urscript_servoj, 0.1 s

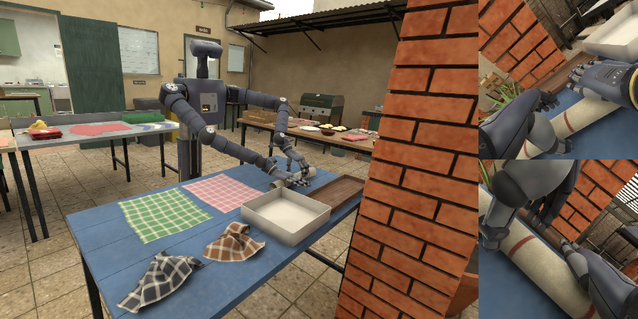R joints 56 -7 -90 40 -14 -36 93, 695 112 -11, 45 11 -89, 86 21 46, 28, tips 51 105 74, 27 144 97, 4 154 102, -18 145 97, -40 123 85. L joints 81 40 -116 91 18 -46 99, 645 208 47, 24 0 -97, -97 -3 -24, 73, tips 15 -3 124, 21 -90 125, 4 -91 125, -13 -91 122, -27 -93 108. Torso joints 723. Base. Camera 1330 -852 529, -70 64 -32, 67 74 4
servoj([0.9694, -0.1297, -1.5683, 0.7016, -0.2378, -0.6225, 1.6247]) # right
rq_move(180) # right
set_thumb([0.051, 0.105, 0.074]) # right
set_index([0.027, 0.144, 0.097]) # right
set_middle([0.004, 0.154, 0.102]) # right
set_ring([-0.018, 0.145, 0.097]) # right
set_little([-0.040, 0.123, 0.085]) # right
servoj([1.4145, 0.7014, -2.0199, 1.5870, 0.3089, -0.7991, 1.7194]) # left
rq_move(60) # left
set_thumb([0.015, -0.003, 0.124]) # left
set_index([0.021, -0.090, 0.125]) # left
set_middle([0.004, -0.091, 0.125]) # left
set_ring([-0.013, -0.091, 0.122]) # left
set_little([-0.027, -0.093, 0.108]) # left
set_torso([0.723])
set_base([0.000, 0.000, 0.0000])

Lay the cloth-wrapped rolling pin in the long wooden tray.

servoj([0.9642, -0.1397, -1.5716, 0.6822, -0.2597, -0.6183, 1.6405]) # right
rq_move(178) # right
set_thumb([0.052, 0.105, 0.074]) # right
set_index([0.026, 0.143, 0.097]) # right
set_middle([0.004, 0.153, 0.102]) # right
set_ring([-0.018, 0.144, 0.097]) # right
set_little([-0.040, 0.122, 0.085]) # right
servoj([1.3872, 0.6838, -2.0211, 1.5514, 0.2822, -0.7845, 1.7411]) # left
set_thumb([0.015, -0.002, 0.124]) # left
set_index([0.021, -0.091, 0.125]) # left
set_base([0.000, 0.000, 0.0001])
